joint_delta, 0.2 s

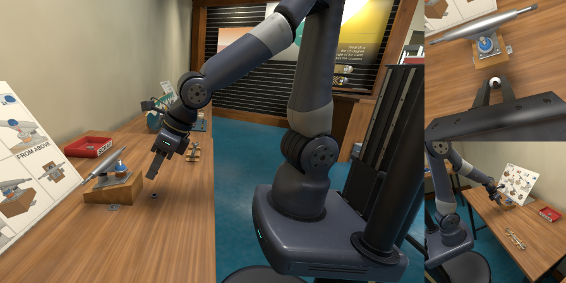R joints -11 14 113 -8 29 15, 457 59 78, 42 1 -91, 2 -100 0, 24. Torso joints 449. Base. Camera 319 515 323, -1 -95 -33, -100 -2 7

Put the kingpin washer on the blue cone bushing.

R507492426520582471476 B500500500
